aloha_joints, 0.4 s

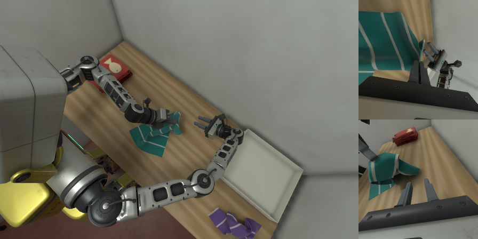R joints 73 40 -90 39 -27 87 -103, 538 -240 865, -8 89 -46, 100 4 -8, 31. L joints 79 8 -91 107 -145 64 154, 431 -158 927, 54 -54 -64, 46 -45 77, 2. Torso joints 363. Base. Camera 216 -298 1653, 31 17 -94, 64 -77 8
[1.377, 0.136, -1.581, 1.860, -2.525, 1.115, 2.691, 0.02, 1.273, 0.703, -1.576, 0.688, -0.475, 1.520, -1.796, 0.28, 0.363, 0.000, 0.000, 0.000]

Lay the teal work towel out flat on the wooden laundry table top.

[1.371, 0.129, -1.583, 1.856, -2.537, 1.115, 2.696, 0.03, 1.281, 0.693, -1.582, 0.668, -0.482, 1.531, -1.792, 0.28, 0.363, 0.000, 0.000, 0.000]
